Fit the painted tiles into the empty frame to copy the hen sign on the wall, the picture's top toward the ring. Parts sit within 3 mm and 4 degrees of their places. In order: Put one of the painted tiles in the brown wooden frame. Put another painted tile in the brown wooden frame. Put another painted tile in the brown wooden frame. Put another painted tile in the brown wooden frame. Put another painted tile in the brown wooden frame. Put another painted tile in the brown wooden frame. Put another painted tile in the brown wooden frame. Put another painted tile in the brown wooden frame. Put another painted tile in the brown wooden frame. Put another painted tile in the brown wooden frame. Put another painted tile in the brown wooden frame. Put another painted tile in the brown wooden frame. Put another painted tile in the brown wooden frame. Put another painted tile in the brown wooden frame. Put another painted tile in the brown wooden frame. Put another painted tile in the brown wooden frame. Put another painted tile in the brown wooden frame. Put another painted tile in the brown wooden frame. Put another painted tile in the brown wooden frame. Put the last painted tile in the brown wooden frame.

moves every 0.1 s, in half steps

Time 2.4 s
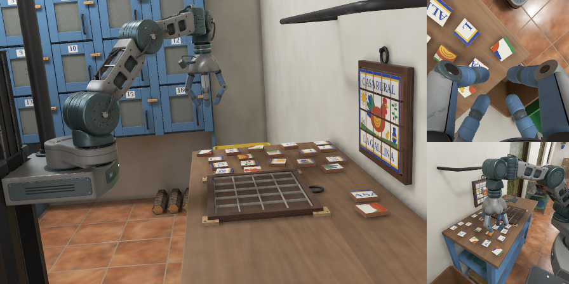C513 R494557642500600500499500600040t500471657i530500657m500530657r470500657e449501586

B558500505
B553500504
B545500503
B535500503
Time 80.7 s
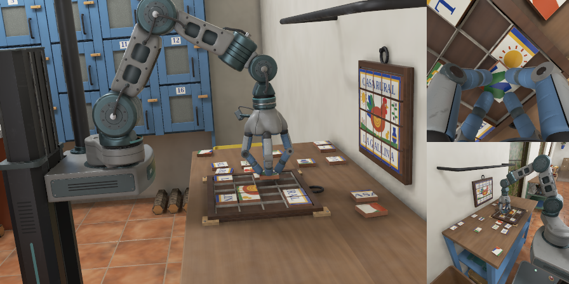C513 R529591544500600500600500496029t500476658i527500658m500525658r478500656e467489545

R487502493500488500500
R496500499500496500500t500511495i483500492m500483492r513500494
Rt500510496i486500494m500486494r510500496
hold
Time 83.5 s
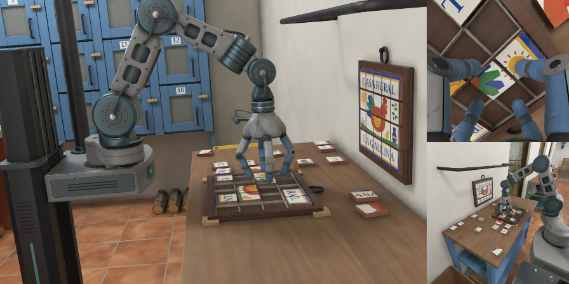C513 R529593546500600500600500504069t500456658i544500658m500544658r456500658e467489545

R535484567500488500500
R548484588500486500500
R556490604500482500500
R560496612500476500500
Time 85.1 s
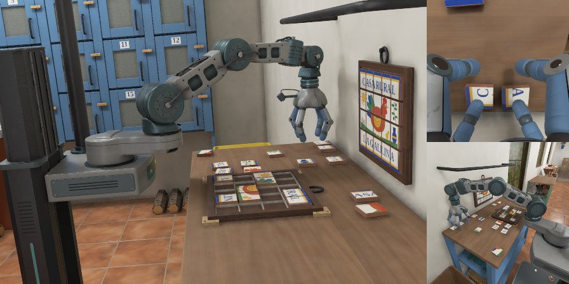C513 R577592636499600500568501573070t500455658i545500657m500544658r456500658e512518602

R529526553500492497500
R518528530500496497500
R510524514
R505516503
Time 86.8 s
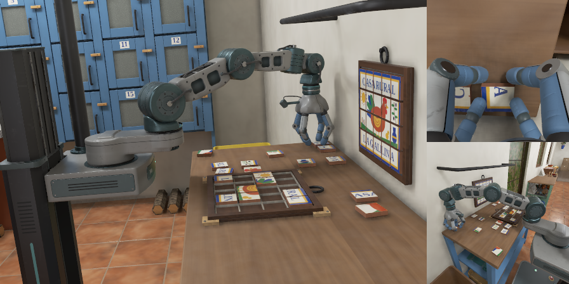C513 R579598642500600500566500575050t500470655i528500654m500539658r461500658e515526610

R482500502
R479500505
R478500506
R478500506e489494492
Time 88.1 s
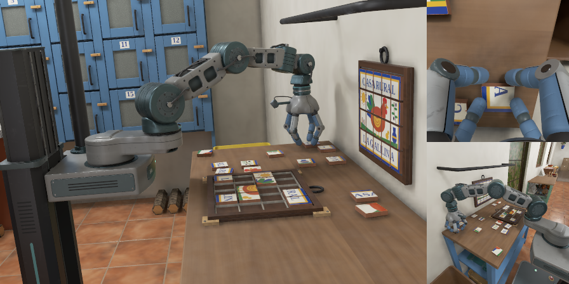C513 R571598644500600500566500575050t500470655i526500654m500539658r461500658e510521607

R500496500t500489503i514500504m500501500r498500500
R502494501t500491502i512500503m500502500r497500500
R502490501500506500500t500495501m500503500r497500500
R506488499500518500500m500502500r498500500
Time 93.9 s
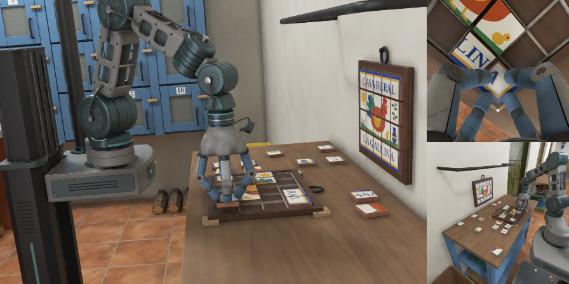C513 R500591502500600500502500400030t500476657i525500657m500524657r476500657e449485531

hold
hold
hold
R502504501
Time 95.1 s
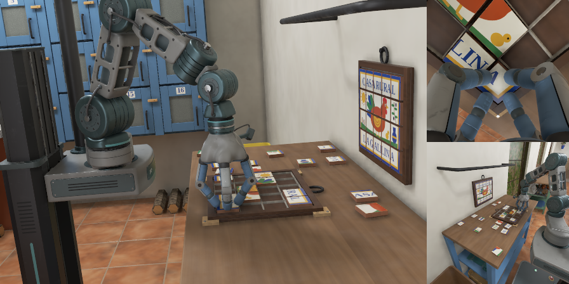C513 R500596502500600500502500400030t500476657i525500657m500524657r476500657e451486529

R500498500
R502496501
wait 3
R500500500
Rt500510495i485500493m500485493r515500493
R500498500t500503498i494500497m500494497r506500497
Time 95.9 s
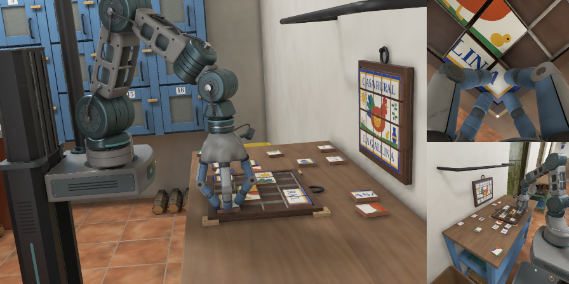C513 R501595502500600500502500400030t500476657i525500657m500524657r476500657e450486530

Rt500495500i504500500m500504500r495500500
R500496500t500492501i508500501m500508501r491500501
R500496503t500491501i509500501m500509501r490500501
R499494504t500495501i505500501m500506501r494500501
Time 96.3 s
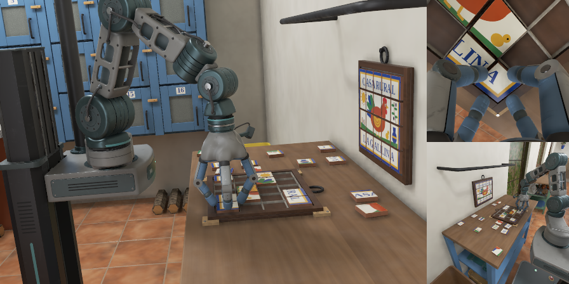C513 R501594502500600500502500400045t500468658i532500657m500532657r468500658e450486530

R500490517t500499500m500502500r498500500
R500484537500502500500
R500482562500504500500
R499484588502506501500
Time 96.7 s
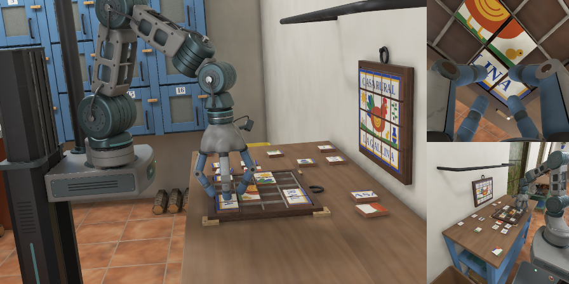C513 R501591512500600500500500400046t500467658i533500658m500532657r467500657e447484534

R500488610502506501500
R500494623500506500500
R500498628500508500500
R500498628502508501500
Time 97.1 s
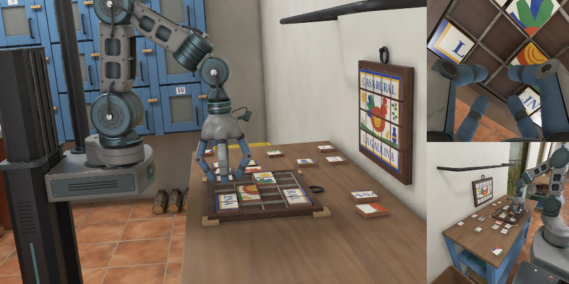C513 R501590538501600499494499400046t500467658i533500658m500532657r467500657e443481544

R501500629502508501500e502498521
R500502630502508501500e511500515
R498508624502508501500e523502519
R499518618502506501500e535504527
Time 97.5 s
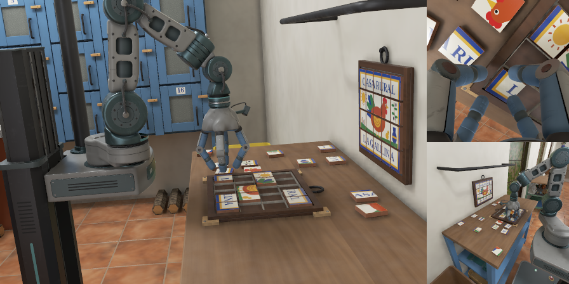C513 R501591565500600499489499401046t500467658i533500658m500532657r467500657e446481548

R501526599503504500500
R500528576503502500500
R499526549502502501500
R500520524
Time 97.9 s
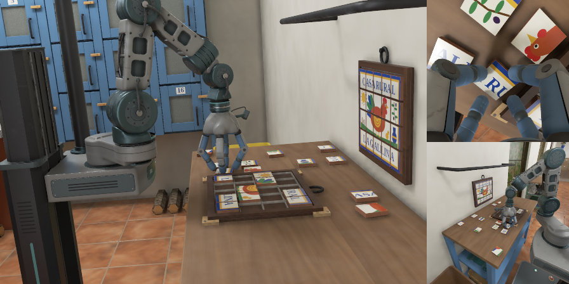C513 R501597579499600499487499401046t500467658i533500658m500532657r467500657e454482555

R501512508
R500504500501500498500
hold
hold
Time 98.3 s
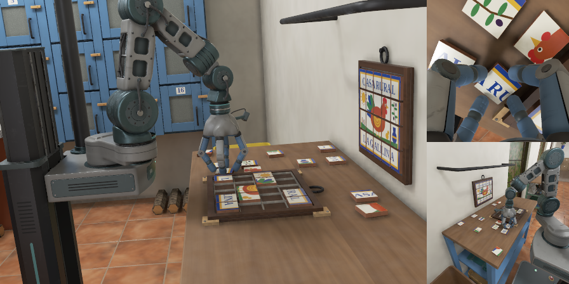C513 R501598580500600500487500401046t500467658i533500658m500532657r467500657e455482556

R500500500t500506500i493500500m500494500r506500500
Rt500503499i497500499m500498499r502500499
Rt500505498i491500497m500492497r508500497
Rt500505500i499500500m500501500r505500500
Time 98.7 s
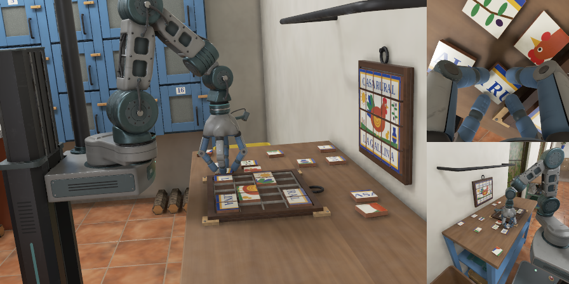C513 R501598580500600500487500401036t500472656i527500656m500527656r473500656e455482556

Rt500503501i501500501r508500501
Rt500502501r501500501
Rt500504501r503500501
Rt500503499i495500498m500496499r504500498
Rt500507496i488500495m500489496r511500495
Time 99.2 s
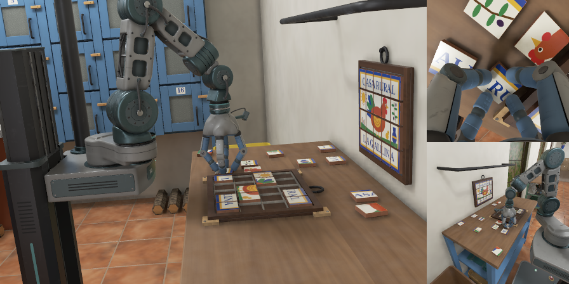C513 R501598580500600500487500401034t500477658i528500657m500530657r476500658e455482556

Rt500510494i482500492m500482493r517500491
Rt500508496i485500494m500487495r515500493
R500500500t500510496i483500493m500485494r517500492
R500498500
R500494500t500508497i486500494m500488495r514500494
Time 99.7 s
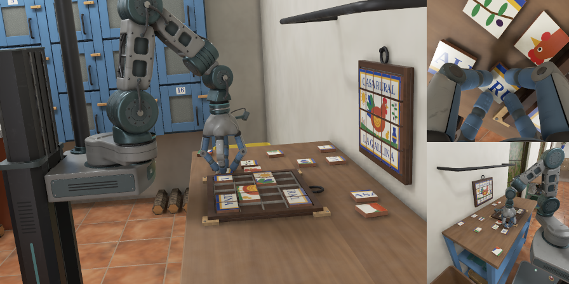C513 R501598580500600500487500401030t500477656i526500657m500526656r477500657e455482556

R501490498t500506497i489500495m500491496r511500495
R502482497
R506476492
R518474478500498500500
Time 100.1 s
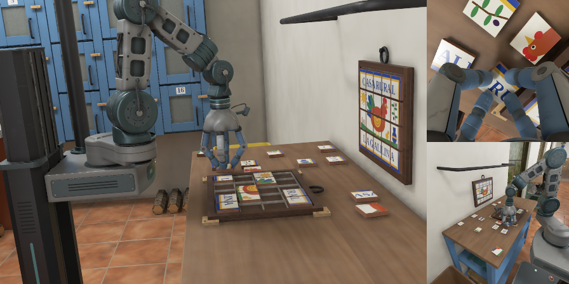C513 R502593579500600500487500401030t500477656i526500657m500526656r477500657e452482554

R534476460500496500500
R553482437500496500500
R568488418500494500500t500507497i487500494m500489495r513500494
R578494405500492500500t500508496i485500493m500487494r515500493e544518477
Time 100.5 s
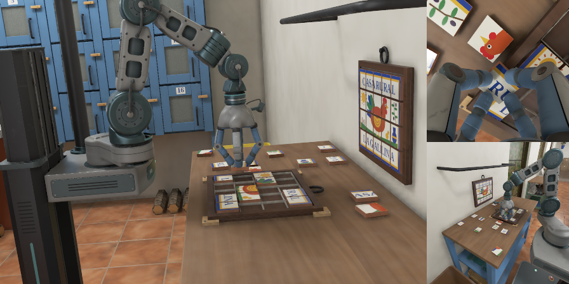C513 R514590564500600501491500400030t500477656i526500657m500526656r477500657e455482552

R582498399500490500500t500510496i483500492m500485493r517500492
R583500395498490499500
R585502398498490499500
R578504408498490499500
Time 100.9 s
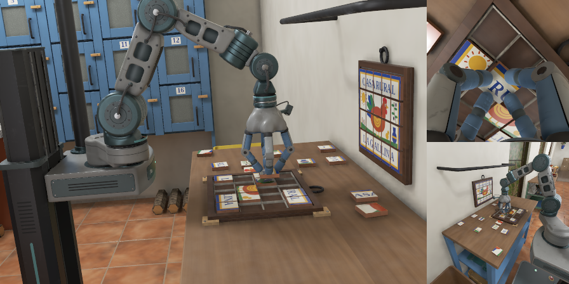C513 R531590542499600501498501400030t500477656i526500657m500526656r477500657e468488546

R567504417
R550504440498496499500
R535504461498496499500
R518504481
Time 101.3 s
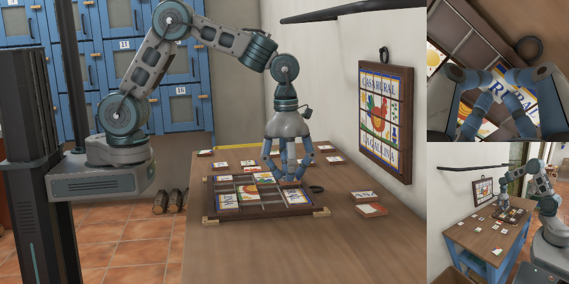C513 R541591530499600500502500400030t500477656i526500657m500526656r477500657e477493541

R507502493t500506497i489500495m500491496r511500495
hold
hold
hold
hold
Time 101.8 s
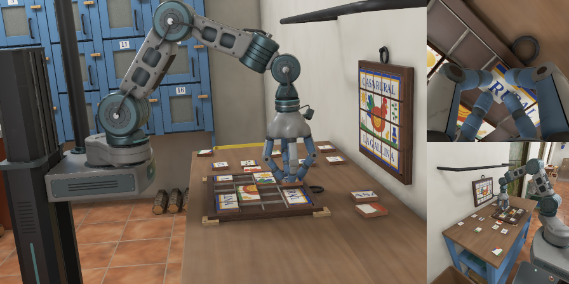C513 R541591530500600500502500400030t500477656i526500657m500526656r477500657e478494541

R499502502
R498504503
R497506505
R498508503
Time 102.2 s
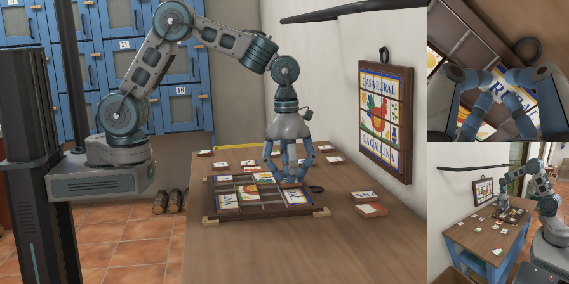C513 R541592530500600500502500400030t500477656i526500657m500526656r477500657e478494541

R499510502
R500510500
R500508500
R500508500
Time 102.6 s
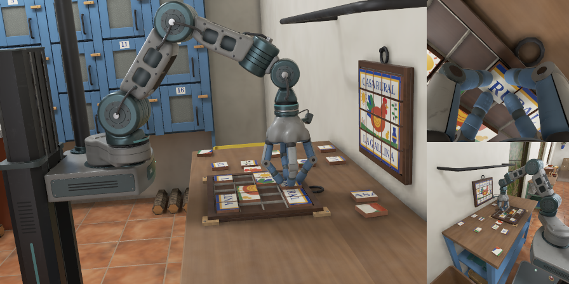C513 R541594531500600500502500400030t500477656i526500657m500526656r477500657e479494541

R500508500
R500510500
R500508500
R500506500i488500495m500490496r512500495
R500500500t500508497i485500494m500487495r515500493
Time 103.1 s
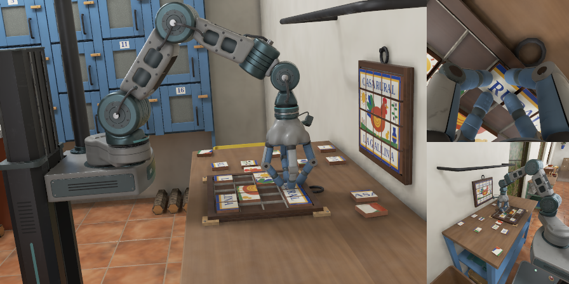C513 R541596530500600500502500400030t500477656i526500657m500526656r477500657e479495541

Rm500487494
hold
Rt500508496
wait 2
Rt500507497i486500494m500488495r514500494
R500498500t500499499i496500497m500497498r504500497
Rt500486501i510500500m500510500r488500500
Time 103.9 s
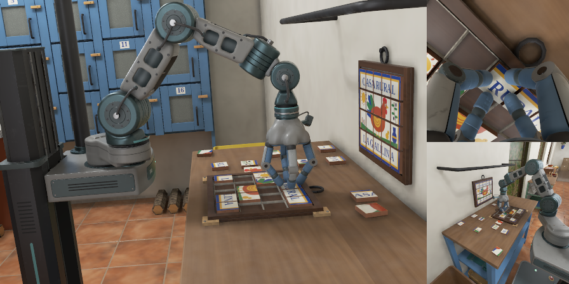C513 R541596530500600500502500400030t500477656i526500657m500526656r477500657e479495541

R500496500t500481501i518500500m500518501r479500500
R502492504t500482502i519500502m500518502r479500502
R503490510500498500500i512500501m500511501r487500501
R510486527500496500500t500496500r495500500
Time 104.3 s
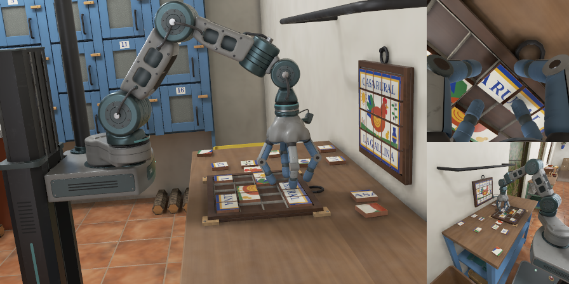C513 R541594532500600500503500400068t500456658i544500658m500544657r456500658e479494541

R519482548500492500500i501500500
R531482577500488500500
R541484598500484500500
R546490614500478500500
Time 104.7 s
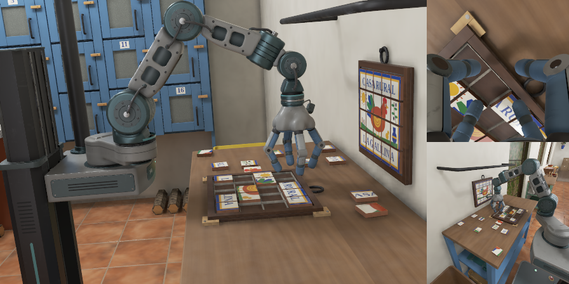C513 R549590549500600500513500401070t500456657i544500658m500545657r455500657e483494548

R549494621500474500500
R549498624500468500500
R549500624501464498500
R549502624501462498500e546532563
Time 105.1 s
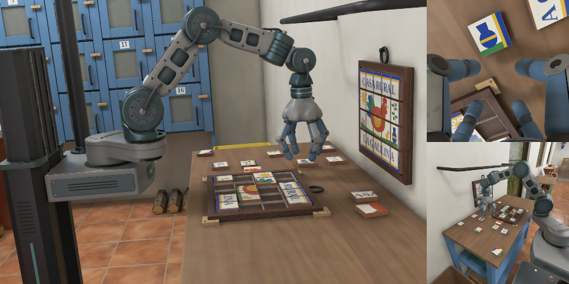C513 R559590576500600500536500407070t500456657i544500658m500545657r455500657e492497562

R550500622500462500500
R550500622500464500500
R551500625501468498500
R549502624501472498500
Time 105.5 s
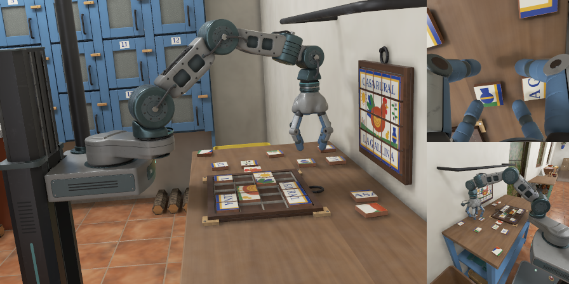C513 R570590602500600500559500419070t500456657i544500658m500545657r455500657e503505578

R548506618501476498500
R543514605501482498500
R534522586500486497500
R524526559500490497500
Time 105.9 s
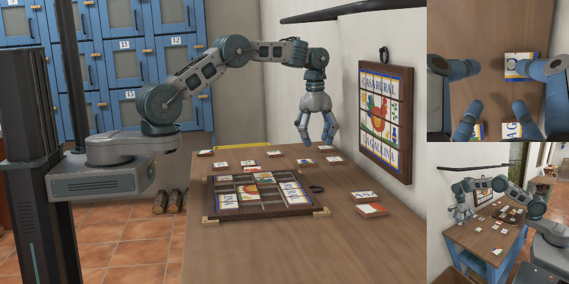C513 R578593621500600500568500427070t500456657i544500658m500545657r455500657e512516595

R514528535500494500500
R508524513
R503518502
hold
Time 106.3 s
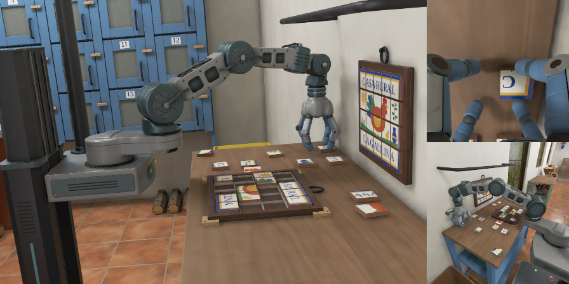C513 R580598626499600500570500429070t500456657i544500658m500545657r455500657e515521599

hold
hold
Rt500512500i488500500m500488500r511500500
R497500500
Rt500510500i489500500m500489500r511500500
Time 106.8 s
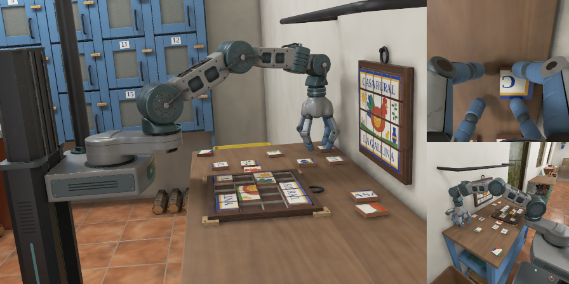C513 R580598626500600500570500429056t500465657i539500658m500539658r463500657e514520599

R496500499t500500499i495500498m500495498r502500499
R493502500t500500498i490500496m500490496r504500498
R490502500500500500500t500503498i487500495m500487495r507500497
R488500499
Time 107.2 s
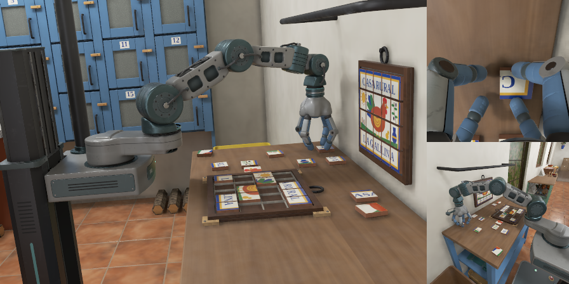C513 R579598626500600500570500429053t500467656i539500658m500539658r469500656e513519598

R483500500r504500498e488492489
R478500499
R477500498
R478500499
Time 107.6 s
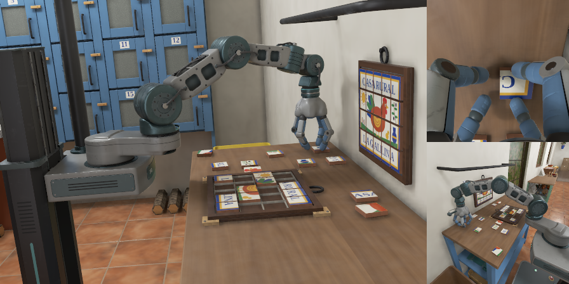C513 R574598626500600500570500429050t500470655i539500658m500539658r473500654e511516596

R480500500
R486500500
R490500500
hold
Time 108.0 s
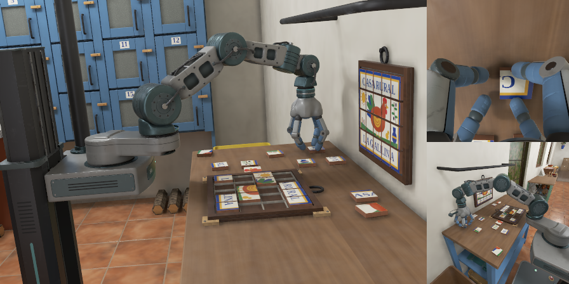C513 R571598626500600500570500429050t500470655i539500658m500539658r473500654e509514595

hold
R500500500
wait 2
Rt500499500i488500496m500488496r499500501
R500498500t500495501i493500498m500493498r494500502
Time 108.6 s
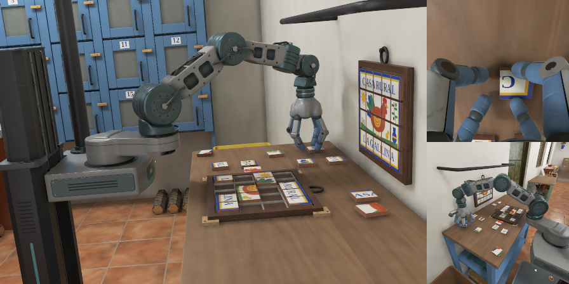C513 R571598626500600500570500429051t500469655i539500658m500539658r472500654e509514595

R500496500t500491502i500500499m500499499r488500503
R500494500t500490502i503500500m500502500r487500503
R500492500500502500500
R503490500500506500500
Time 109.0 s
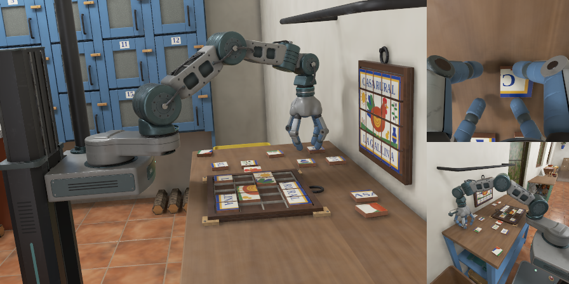C513 R571596626500600500569500428062t500459657i541500658m500541658r460500657e508514595

R507490500500518500500
R512492501500532500500
R517494500500552500500
R520498500500566500500
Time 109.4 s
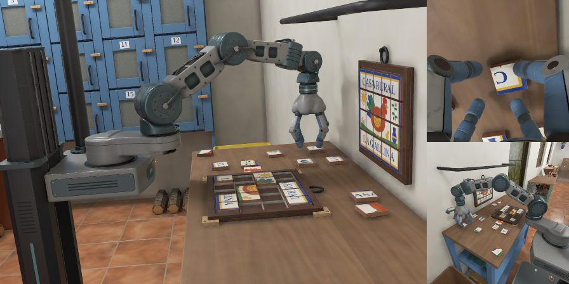C513 R574595626500600500545500411063t500459657i541500658m500541658r459500657e510514596

R523502499500570500500
R522504501500564500500
R517508500498550499500e510518507
R510512500498534499500
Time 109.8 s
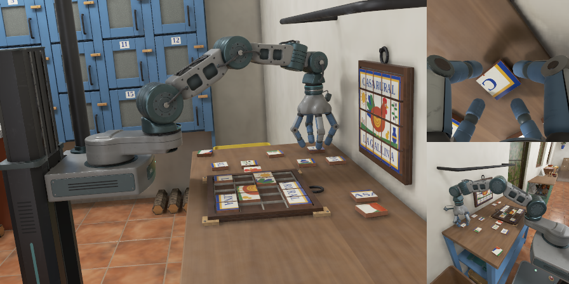C513 R578596626500600500504500400063t500459657i541500658m500541658r459500657e513517598

R506512499501518498500
R503510500501506498500
hold
R500502500
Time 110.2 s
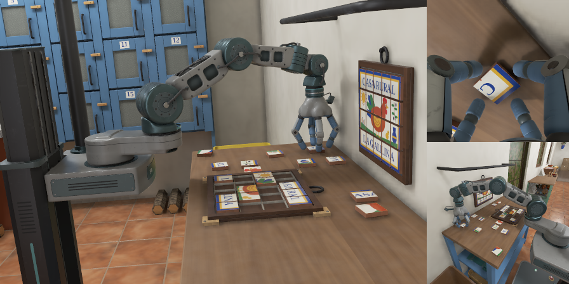C513 R578598626500600500499500400063t500459657i541500658m500541658r459500657e513518598

hold
hold
Rt500512500i487500500m500487500r512500500
hold
Rt500512500i487500500m500487500r512500500
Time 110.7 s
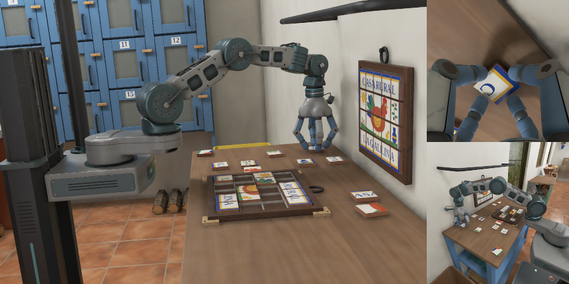C513 R578598626500600500499500400043t500469658i531500658m500531658r468500658e513518598

Rt500512500i488500500m500488500r512500500
Rt500502499i496500498m500496498r504500498
Rt500507497i490500496m500489496r510500496
Rt500507497i489500495m500489495r511500496
